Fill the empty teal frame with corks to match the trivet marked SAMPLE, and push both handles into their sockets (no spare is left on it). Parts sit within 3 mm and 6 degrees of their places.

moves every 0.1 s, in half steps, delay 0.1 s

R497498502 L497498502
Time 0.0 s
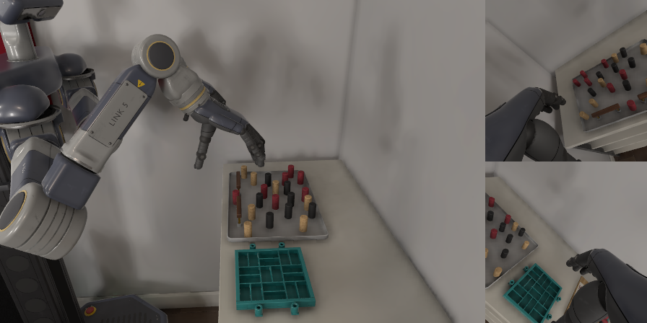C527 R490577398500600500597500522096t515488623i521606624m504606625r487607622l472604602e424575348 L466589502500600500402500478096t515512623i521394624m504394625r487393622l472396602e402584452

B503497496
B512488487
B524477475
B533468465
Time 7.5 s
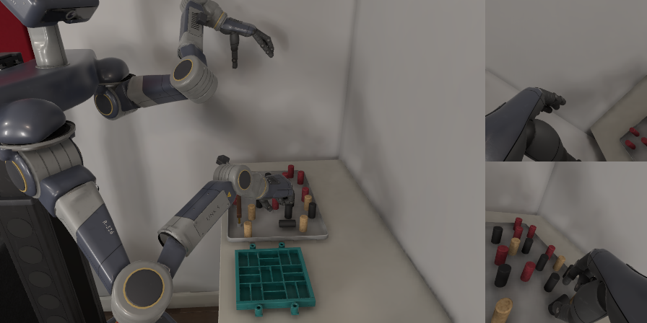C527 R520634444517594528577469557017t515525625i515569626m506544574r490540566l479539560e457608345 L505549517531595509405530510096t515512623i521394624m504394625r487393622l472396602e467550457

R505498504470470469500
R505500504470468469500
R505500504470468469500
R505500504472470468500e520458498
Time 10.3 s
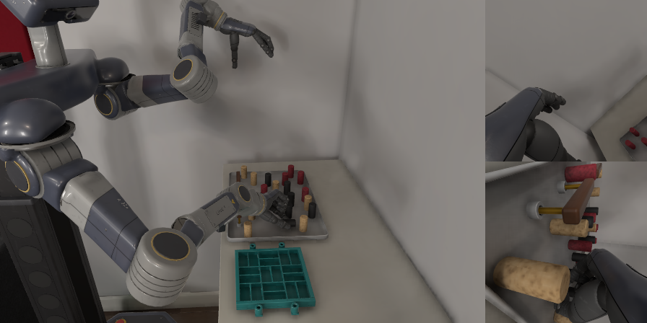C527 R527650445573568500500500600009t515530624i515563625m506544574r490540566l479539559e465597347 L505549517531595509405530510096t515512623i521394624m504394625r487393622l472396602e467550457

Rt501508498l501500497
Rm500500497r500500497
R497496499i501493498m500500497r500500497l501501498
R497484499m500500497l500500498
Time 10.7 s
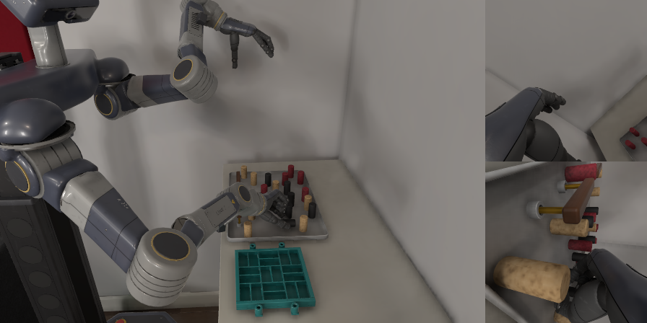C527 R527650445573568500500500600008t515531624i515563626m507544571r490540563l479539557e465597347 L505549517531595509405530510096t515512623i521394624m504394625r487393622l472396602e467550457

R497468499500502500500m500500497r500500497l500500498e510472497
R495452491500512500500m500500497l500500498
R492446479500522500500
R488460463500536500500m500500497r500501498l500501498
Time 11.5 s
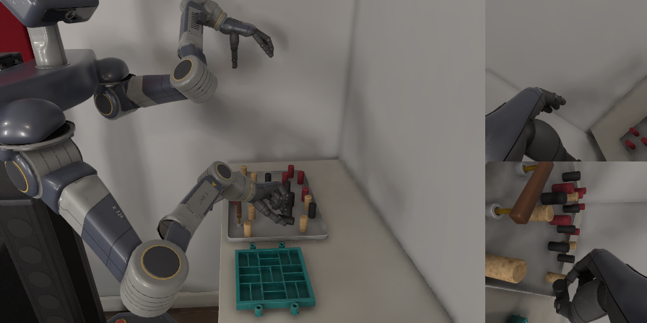C527 R523638431566569470541500591008t515531624i515563625m507544565r490541558l478541552e462602346 L505549517531595509405530510096t515512623i521394624m504394625r487393622l472396602e467550457

R488500444500558500500e499528526
R487500443500558500500e503524528
R487500443500558500500e506520529
R489500442498558501500e507516528
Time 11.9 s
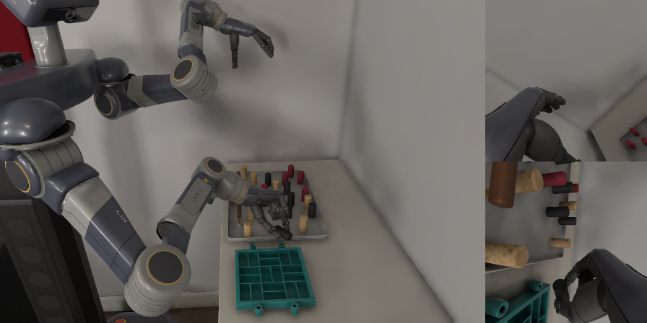C527 R520638416544570444579499561008t515531624i515563625m507544565r490543557l478541552e461610352 L505549517531595509405530510096t515512623i521394624m504394625r487393622l472396602e467550457

R489500442499558503500e507514528
R489504442501558502500e505512525
R490508443500556500500
R492512451498546501500
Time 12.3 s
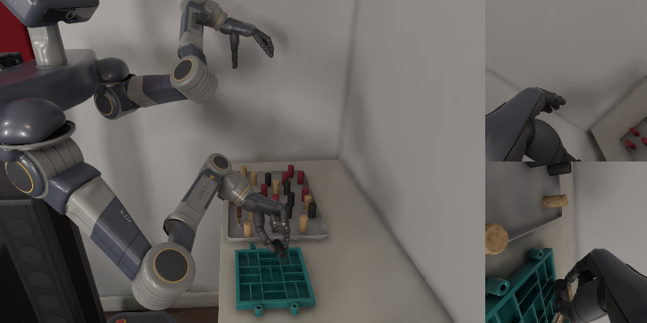C527 R517639404519571432596499527008t515531624i515563625m507544565r490543557l478541552e462612356 L505549517531595509405530510096t515512623i521394624m504394625r487393622l472396602e467550457

R494514462498534501500
R494512478500520500500
R496508493500508500500
hold
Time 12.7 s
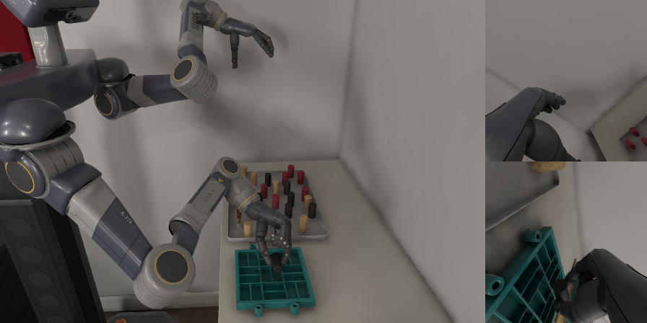C527 R516642397503571430600500504008t515531624i515563625m507544565r490543557l478541552e461615359 L505549517531595509405530510096t515512623i521394624m504394625r487393622l472396602e467550457

R498500501
hold
hold
R500500496
R502502492502498499500
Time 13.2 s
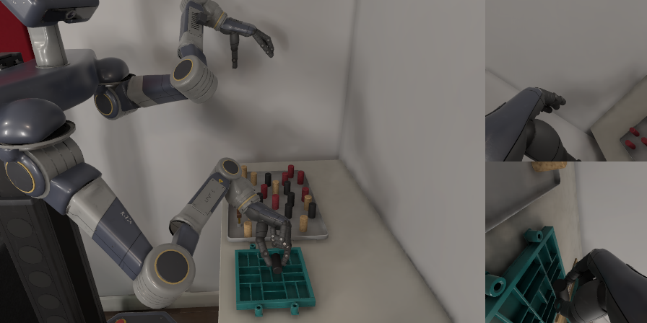C527 R516642397503571429600500505008t515531624i515563625m507544565r490543557l478541552e461615359 L505549517531595509405530510096t515512623i521394624m504394625r487393622l472396602e467550457

R501510495
R497516499t500505499i501495499
R497516499t500502500i500498500
R497514499t500499500i500501500
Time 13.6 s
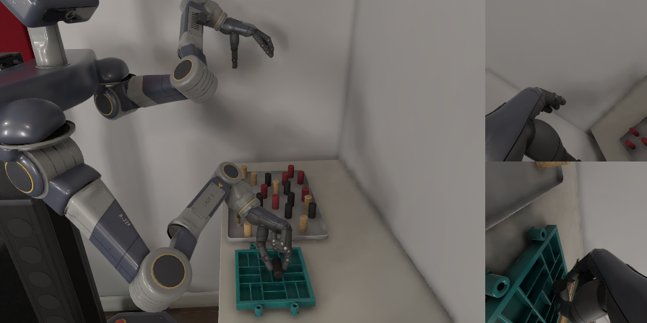C527 R516645396504571430600500505008t515530624i515563626m507544565r490543557l478541552e460616358 L505549517531595509405530510096t515512623i521394624m504394625r487393622l472396602e467550457

R498508501t500498500i500502500
R498504501t500497500i500503500
Rt500497500
Ri499502500m500500502r500499502l500500502
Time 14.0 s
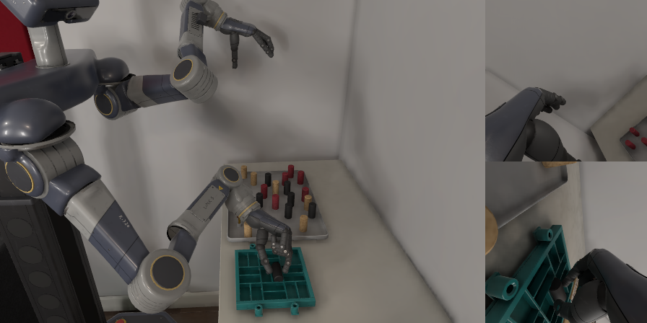C527 R516647396504571430600500505013t515527624i515566626m507544565r490543557l478541552e459617358 L505549517531595509405530510096t515512623i521394624m504394625r487393622l472396602e467550457

Ri500501500m500499505r500500504l500499504
Rm500500504l500499503
R497496499m500500502r500500504
R498482501m500500502l500500502
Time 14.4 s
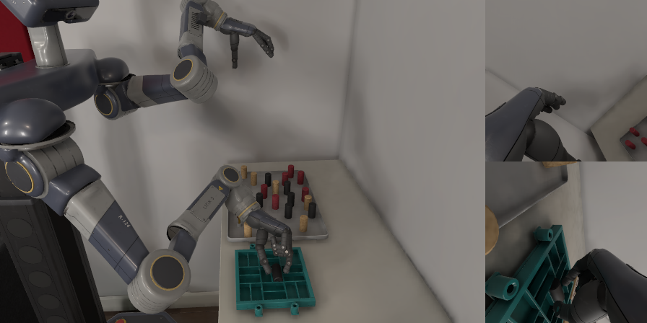C527 R516646396504571430600500505014t515526624i515568626m507544569r490542561l478540555e459617358 L505549517531595509405530510096t515512623i521394624m504394625r487393622l472396602e467550457

R499466505500498500500
R495454526500488500500m500500502r499500502e523476507
R492448553497478499500t501499500i500501499m499500502l501500502
R491460587496464498500m499500502r500499501
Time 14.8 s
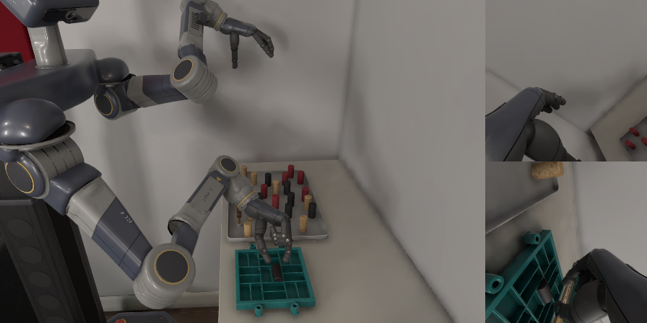C527 R516639400508571430599500512014t515526624i515568626m507543571r490542564l478540557e461614358 L505549517531595509405530510096t515512623i521394624m504394625r487393622l472396602e467550457

R486478615495452496500t500499500m500500502r500499501
R485490629495446496500m500500502l500499501e527484547
R486496631495444496500m500500502r500499501e526482548
R486500631495442496500e520484546
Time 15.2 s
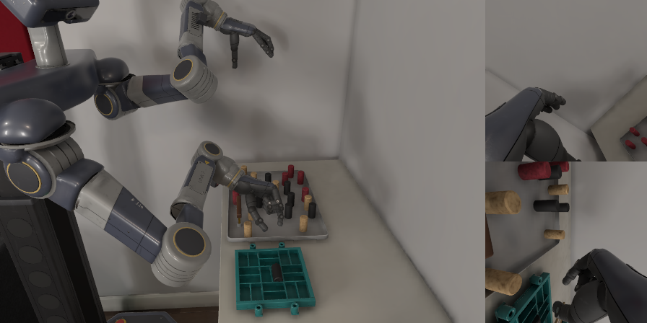C527 R515634425535568436589498546016t515525624i515569625m506543573r490541565l479539559e468610368 L505549517531595509405530510096t515512623i521394624m504394625r487393622l472396602e467550457

R485502629498442497500e517486545
R485500629498442497500e516484544
R487502628495444496500e515482545
R489504627497444495500e512480544
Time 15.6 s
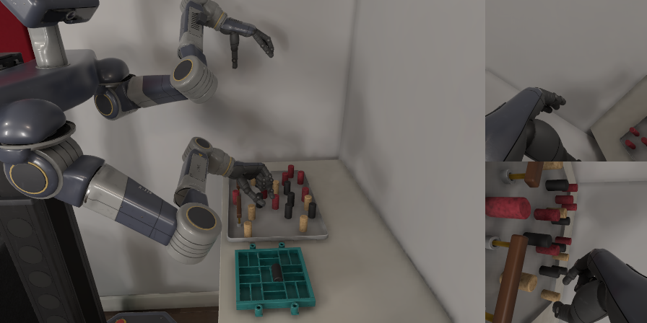C527 R513634459564564457556499583016t515525624i515569625m506543574r490540566l478539559e473605381 L505549517531595509405530510096t515512623i521394624m504394625r487393622l472396602e467550457

R490508622498444497500e509482539
R493512602498452497500e507486531
R493514576499464498500
R498512543500478500500
